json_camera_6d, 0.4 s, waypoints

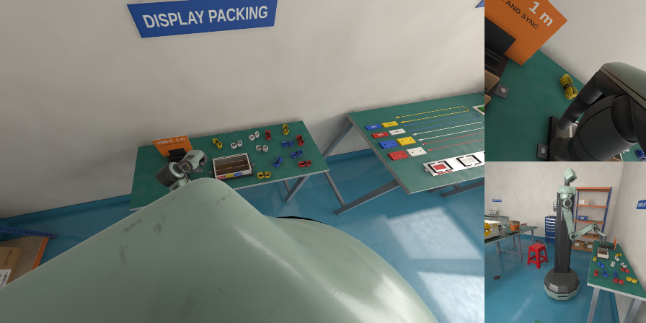R -213 28 825, 20 41 89, 8 -91 40, 4, tips 19 39 149, 21 73 151, 8 52 89, -13 48 80. Base. Head 56 59. Camera 1597, 0 -52 -85
{"arm": {"position": [-0.213, 0.028, 0.825], "rotation": [-0.976, 0.008, 0.217, 0.082, -0.911, 0.404], "gripper": 0.004, "thumb": [0.019, 0.039, 0.149], "index": [0.021, 0.073, 0.151], "middle": [0.008, 0.052, 0.089], "ring": [-0.013, 0.048, 0.080]}, "base": [0.000, 0.000, 0.000], "head": [0.972, 1.024]}

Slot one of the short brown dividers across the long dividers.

{"arm": {"position": [-0.339, 0.056, 0.811], "rotation": [-0.992, 0.078, 0.099, -0.033, -0.919, 0.393], "gripper": 0.004, "thumb": [0.019, 0.039, 0.149], "index": [0.021, 0.074, 0.151], "middle": [0.008, 0.052, 0.089], "ring": [-0.013, 0.048, 0.079]}, "base": [0.000, 0.000, 0.000], "head": [0.971, 1.024]}
